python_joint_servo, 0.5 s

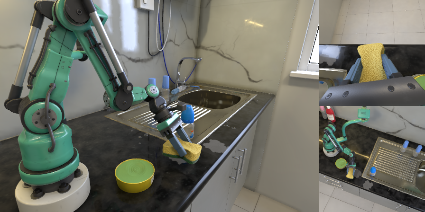R joints -32 24 156 -36 74 -110, 316 77 64, 52 -34 -78, -55 -84 -1, 41. Camera 185 -375 342, 12 94 -32, 99 -12 2
arm.servo_j([-0.551, 0.412, 2.721, -0.620, 1.299, -1.920])
arm.gripper.move(0.041)

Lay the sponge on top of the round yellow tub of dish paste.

arm.servo_j([-0.626, 0.219, 2.666, -0.633, 1.581, -1.558])
arm.gripper.move(0.039)
